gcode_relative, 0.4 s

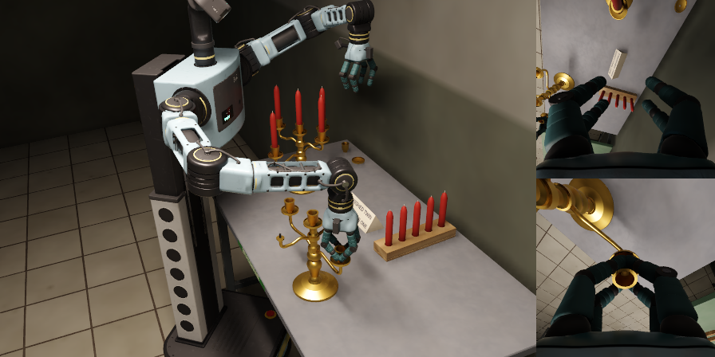R 534 -328 973, 0 0 -100, 100 -1 0, 0, tips 19 -5 129, 19 4 130, -19 6 130, -19 -6 130. L 464 219 1210, -1 0 -100, 47 88 0, 50, tips 19 33 131, 19 -33 131, -19 -33 131, -19 33 131. Base. Camera 789 -1411 1828, -32 81 -50, 94 33 -7

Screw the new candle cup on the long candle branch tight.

T1 G91 G1 X0.1 Y-0.8 Z-0.2 A-0.1 B0.1 C-46.3 S0.0
T2 G91 G1 X0.0 Y0.0 Z0.0 A0.0 B0.0 C0.0 S50.4
